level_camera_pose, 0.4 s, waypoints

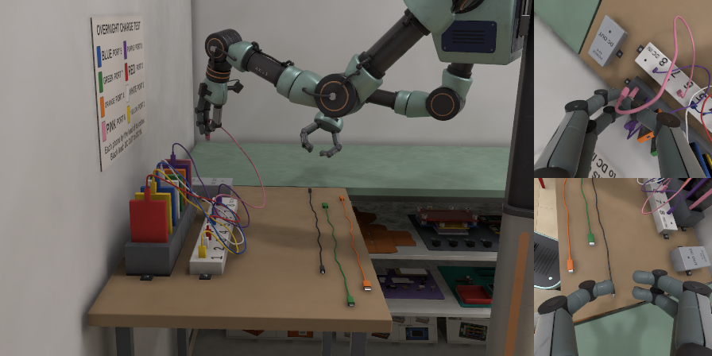R 149 413 1736, -39 76 -52, -92 -36 16, 22, tips 0 -20 130, 12 20 130, -12 19 130. L -155 301 1525, -22 93 29, 53 37 -76, 0, tips 0 6 144, 12 -11 147, -12 1 144. Base. Camera 1398, 0 27 96, 100 -1 0
R537603684461576448408464516022t500500500i500500500m500500500 L461575631478593529553537424000t500500500i500500500m500500500 B500500500

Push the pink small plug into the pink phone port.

R547601683460578451414450491022 L446578630476594526554535424000t500482490i500519491m500510494
